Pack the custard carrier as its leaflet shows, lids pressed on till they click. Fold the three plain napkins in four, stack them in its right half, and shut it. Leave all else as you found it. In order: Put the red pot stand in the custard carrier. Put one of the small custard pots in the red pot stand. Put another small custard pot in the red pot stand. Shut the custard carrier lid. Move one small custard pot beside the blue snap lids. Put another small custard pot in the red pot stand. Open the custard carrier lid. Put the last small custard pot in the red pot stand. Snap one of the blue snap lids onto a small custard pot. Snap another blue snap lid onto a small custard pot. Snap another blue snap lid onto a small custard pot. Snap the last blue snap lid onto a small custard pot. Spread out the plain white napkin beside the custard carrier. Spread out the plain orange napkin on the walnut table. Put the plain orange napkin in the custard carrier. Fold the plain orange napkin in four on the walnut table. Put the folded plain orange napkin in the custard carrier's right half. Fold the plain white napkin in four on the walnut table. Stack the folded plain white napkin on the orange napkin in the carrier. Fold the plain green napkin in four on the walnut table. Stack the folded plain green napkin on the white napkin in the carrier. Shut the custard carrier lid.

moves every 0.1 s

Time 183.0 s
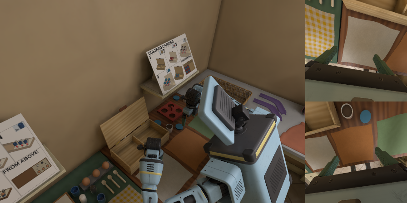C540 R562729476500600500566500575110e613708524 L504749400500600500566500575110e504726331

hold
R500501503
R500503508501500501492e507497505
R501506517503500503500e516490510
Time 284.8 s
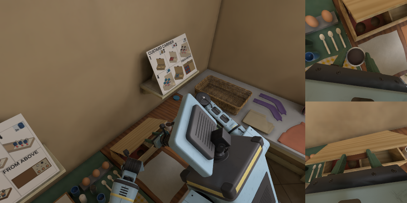C540 R496736448434551555565500576060e577689479 L475748396490590541597500524052e467721301

R493485507
R492486507
R492487508
R491487508500499499500
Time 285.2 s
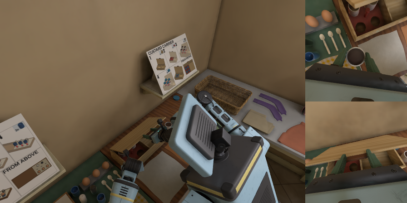C540 R493729451435552555565500576060e578686479 L475748396490590541597500524052e467721301

R491487508
R490488509500500499500
R490488509
R490489509500499499500
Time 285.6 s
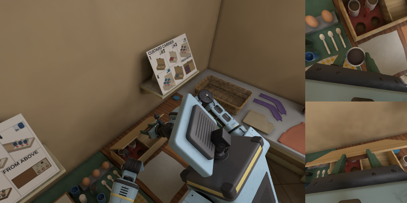C540 R489723454436553555565500576060e579684479 L475748396490590541597500524052e467721301

R490489509
R489489510500500500500
R489490510500500500500
R489491510500499499500
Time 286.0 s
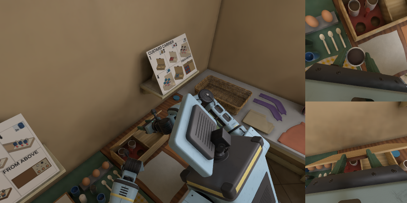C540 R485718458436554554565500576060e579683478 L475748396490590541597500524052e467721301

R488492510500499499500
R488492510
R488493510499500499500
R488493511
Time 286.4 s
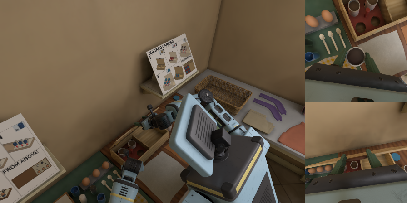C540 R480714462437556553565500576060e578683477 L475748396490590541597500524052e467721301

R487494511
R487494511
R487495511500499499500
R487496511
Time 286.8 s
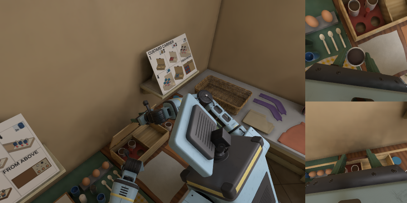C540 R474711467437557553564500576060e577683476 L475748396490590541597500524052e467721301

R487496511500500500500
R487497511
R487498512500500499500
R487498511
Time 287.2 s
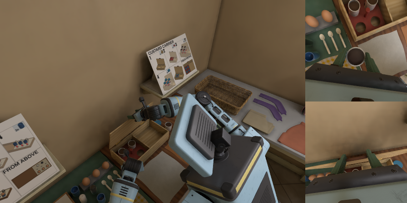C540 R469709471437558552564500577060e574684474 L475748396490590541597500524052e467721301

R487499512499500499500
R486499512
R486500512
R487501511
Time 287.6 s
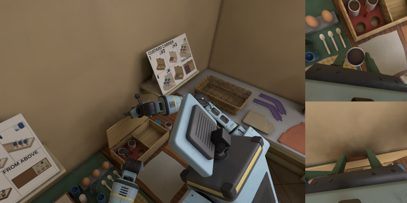C540 R464708476438559552564500577060e570685471 L475748396490590541597500524052e467721301

R488501510500500499500
R490502509
R492502507
R493502506
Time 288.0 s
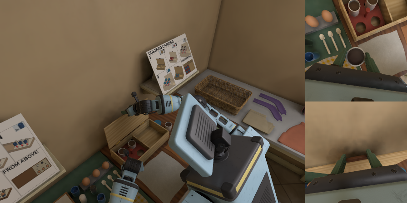C540 R458708480438560551564500577060e567687468 L475748396490590541597500524052e467721301

R494502505500500499500
R496502503
hold
hold
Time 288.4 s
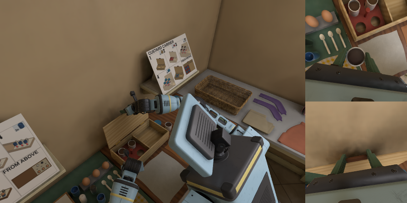C540 R457709482439560551564500577060e566688466 L475748396490590541597500524052e467721301

R500501500
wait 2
R498502501
R497503503
R496504503500501499500
R496504503
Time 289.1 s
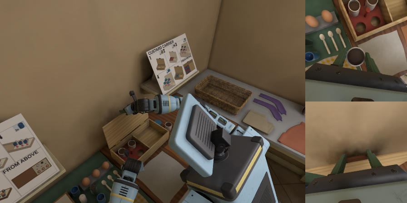C540 R455709483439560551565500576060e565689465 L475748396490590541597500524052e467721301

R496504503
R501501499
hold
hold
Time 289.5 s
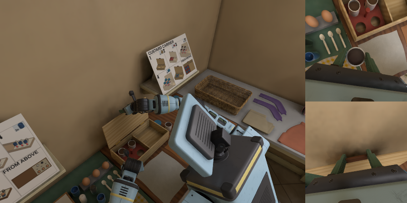C540 R455709483439560552565500576060e564689465 L475748396490590541597500524052e467721301

hold
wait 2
R500502499500499499518
hold
hold
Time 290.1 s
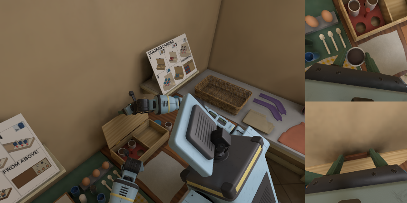C540 R455710483439561551564500576078e564689465 L475748396490590541597500524052e467721301

hold
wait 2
R501500500500500500497
hold
R500500501500500500497
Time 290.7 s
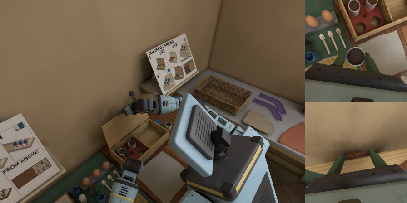C540 R455710483439561551564500577075e564689465 L475748396490590541597500524052e467721301

hold
R500500500500500500497
hold
R500500500500500500497
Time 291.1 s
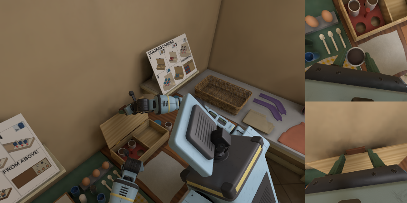C540 R455710483439561551564500577069e564689465 L475748396490590541597500524052e467721301

hold
R500500500500500500497
hold
R500500500500500500497
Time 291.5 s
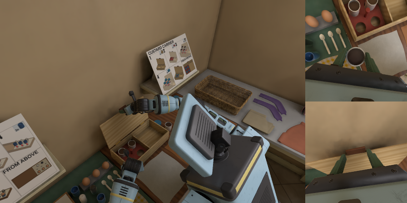C540 R455710483439561551564500577063e564689465 L475748396490590541597500524052e467721301

hold
R500500499500500500497
hold
R500500500500500500497
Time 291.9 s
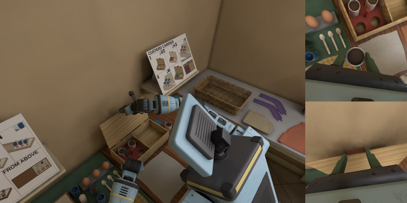C540 R455710483439561551564500577057e564689465 L475748396490590541597500524052e467721301

hold
R500500500500500500497
hold
R500500500500500500497
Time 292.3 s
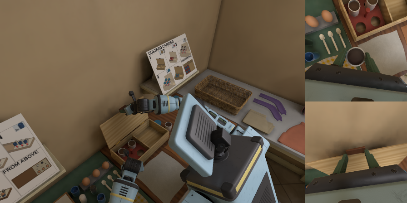C540 R455710483439561551564500577051e564689465 L475748396490590541597500524052e467721301

hold
R500500500500500500497
hold
R501500500500500500497
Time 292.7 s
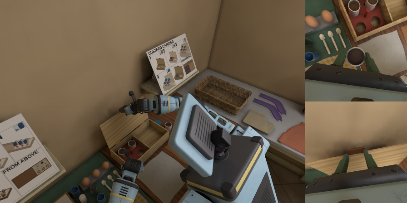C540 R455710483439561551564500577045e564689465 L475748396490590541597500524052e467721301

hold
R500500500500500500497
hold
R500500500500500500497
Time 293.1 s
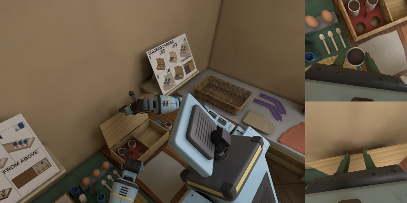C540 R455710483439561551564500577039e564689465 L475748396490590541597500524052e467721301

hold
R500500500500500500497
R500500500
R500500500500500500497
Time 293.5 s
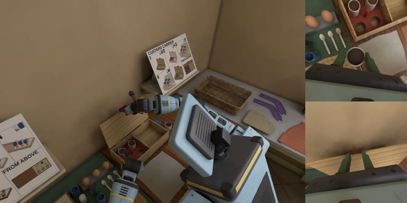C540 R455710483439561551564500577033e564689465 L475748396490590541597500524052e467721301

hold
R500500500500500500497
hold
R500500500500500500497
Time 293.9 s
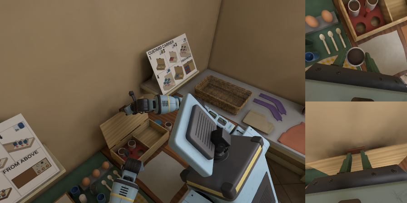C540 R455710483439561551564500577027e564689465 L475748396490590541597500524052e467721301

hold
R500500500500500500497
hold
R500500500500500500497
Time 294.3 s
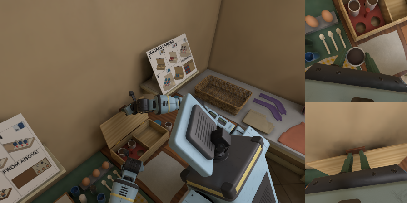C540 R455710483439561551564500577021e564689465 L475748396490590541597500524052e467721301

hold
R500500500500500500497
hold
R500500500500500500497
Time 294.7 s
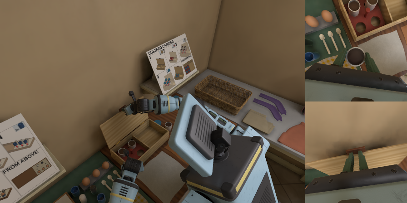C540 R455710483439561551564500577015e564689465 L475748396490590541597500524052e467721301

hold
R501500500500500500497
hold
R500499500500500500497
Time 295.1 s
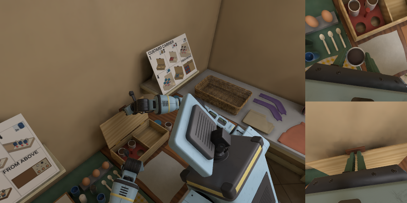C540 R455710483439561551564500577008e564689465 L475748396490590541597500524052e467721301

hold
hold
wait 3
R499500501
R498500502
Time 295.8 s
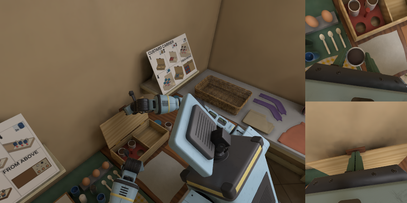C540 R455710483439561551564500577001e564689465 L475748396490590541597500524052e467721301

R497501503
R496501503
R496501504
R495501504
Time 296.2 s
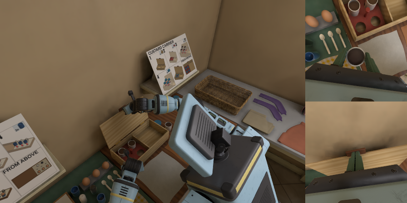C540 R454710484440561551564500577001e563690463 L475748396490590541597500524052e467721301

R495501504
R496501504
R497501503
R497500502
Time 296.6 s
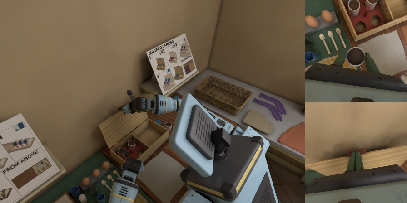C540 R452710486439561551564500577001e561691461 L475748396490590541597500524052e467721301

R498500502
hold
R499501502
hold
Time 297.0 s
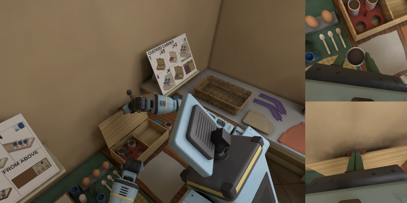C540 R451710486439561551564500577000e561691461 L475748396490590541597500524052e467721301

hold
hold
R500500500
R501500500
R501500500
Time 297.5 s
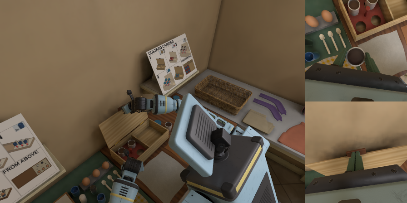C540 R452710486439561551564500577001e561691461 L475748396490590541597500524052e467721301

R501500499
R502500499
R502500499
R502500499
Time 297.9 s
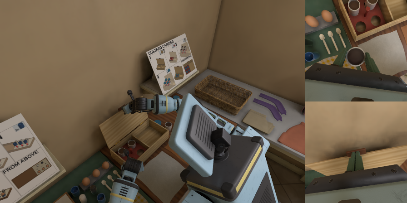C540 R452710485439561551564500577000e562690462 L475748396490590541597500524052e467721301

hold
R501500499
R502500499
R502500499
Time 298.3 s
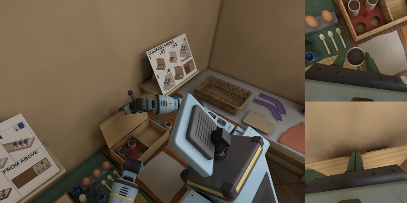C540 R453710484439561551564500577000e563690463 L475748396490590541597500524052e467721301

R501500499
R501500499
R501500499
R502500499
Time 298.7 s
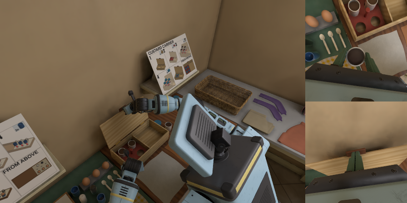C540 R454709484439561551564500577001e563689464 L475748396490590541597500524052e467721301

R502500498
hold
hold
hold
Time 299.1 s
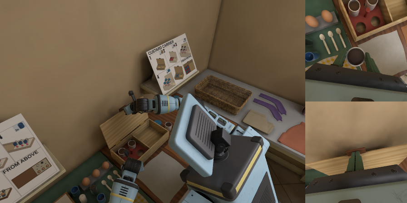C540 R455709483439561551564500576001e564689464 L475748396490590541597500524052e467721301

R503500497500500500506
R507499495500500500510
R511498493
R516499490500500500512
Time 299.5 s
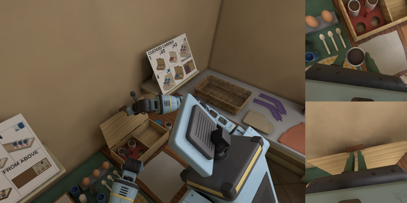C540 R458709481439561551564500577017e566688467 L475748396490590541597500524052e467721301

R522501489499500499500
R527504491498499498514
R532510494497497496500
R536515497496496495515
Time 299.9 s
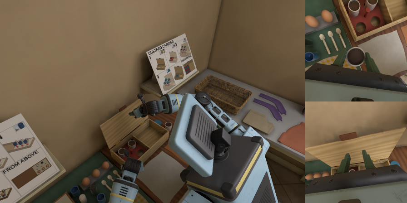C540 R471712477440565548562499578044e575685476 L475748396490590541597500524052e467721301

R539519500495495494500
R541522502494495492514
R542522503494495492500
R541522503495495492508
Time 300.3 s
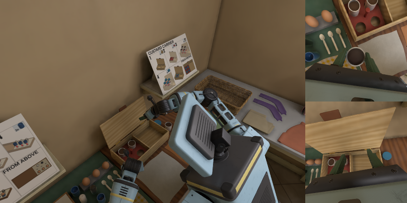C540 R489721478444574538556500583071e589688487 L475748396490590541597500524052e467721301

R540523506495494492500
R538523509495494493500
R536523514496494493500
R535524517496494493500
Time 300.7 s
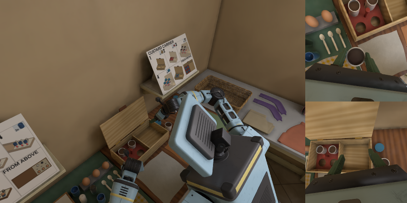C540 R505731483449581529548499588072e603693496 L475748396490590541597500524052e467721301

R535524518496494493500
R534523519497494493500
R534523520497494493500
R533523519497494494500e531509506
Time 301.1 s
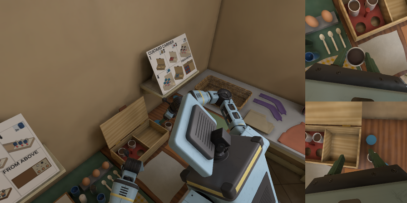C540 R520741492455587520539499592072e618699501 L475748396490590541597500524052e467721301

R530524518497494494500
R525524518497495494500
R518526517498496495500
R512526515499496496500
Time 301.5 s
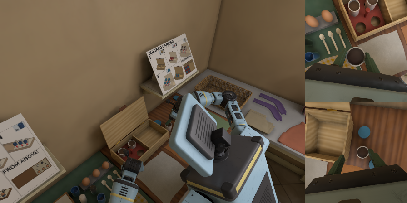C540 R530752500461591514532500595072e628704503 L475748396490590541597500524052e467721301

R507524513499496497500
R504521511499498498500
R502515507499499498500
R501509505500499499500
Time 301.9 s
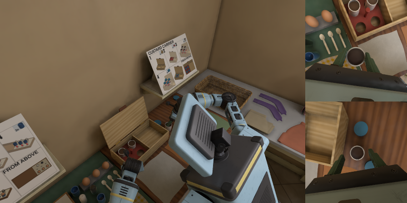C540 R532760504464593511529500596072e629708503 L475748396490590541597500524052e467721301

R500504502
hold
hold
L500500503
L501500507
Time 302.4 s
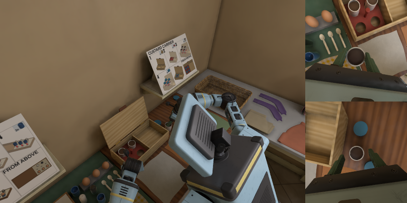C540 R532761504464592511529500596072e629708503 L475748397490590541597500524052e467721301

L502499513
L503499518
L503500524
L503500529
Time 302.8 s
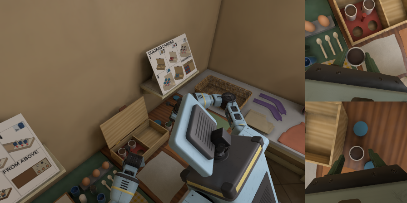C540 R532761504464592511529500596072e629708503 L476748403490591541597500524052e465722310

L504500532500499500500
L505499534
L505499534
L505500534
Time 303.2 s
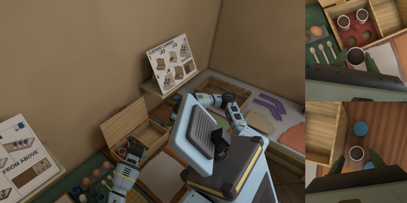C540 R532761504464592511529500596072e629708503 L478748419490591541597500525052e463723326

L505500534
L504500534e503496532
L504501532
L505502530
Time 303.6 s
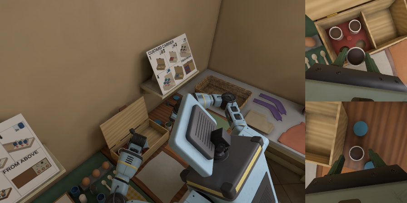C540 R532761504464592511529500596072e629709503 L479749434490591541597500525052e465722341

L505504526
L505507522
L504511516
L503514511
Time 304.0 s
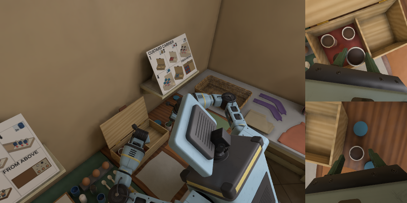C540 R532761504464592511529500596072e629709503 L481752444490591541597500525052e467723350

L502516507500499500500
L501517504
L500515502
L500512501
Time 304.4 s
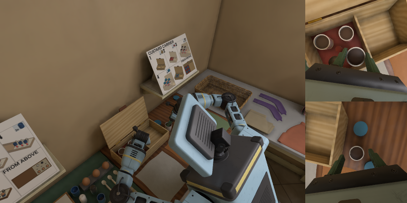C540 R532761504464592511529500596072e629709503 L482759446489591541597500526052e468727351

L500508500
L501505500
hold
hold
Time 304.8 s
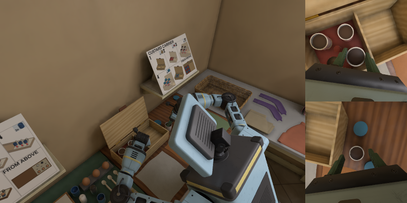C540 R532761504464592511529500596072e629709503 L482762447489591541597500526052e468729351

hold
L500500500
L501502499
L501503499
L501504499
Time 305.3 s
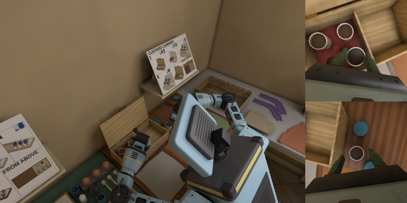C540 R532761504464592511529500596072e629709503 L482763446489591541597500526052e468729351

L501504499
L501505499
L500504500
L499504500
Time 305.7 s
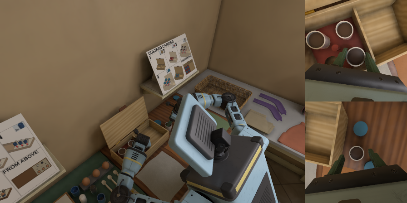C540 R532761504464592511529500596072e629709503 L483765446489591541597500526052e469730351

L500504500
L500505500
L500505500
L500505500e499499498
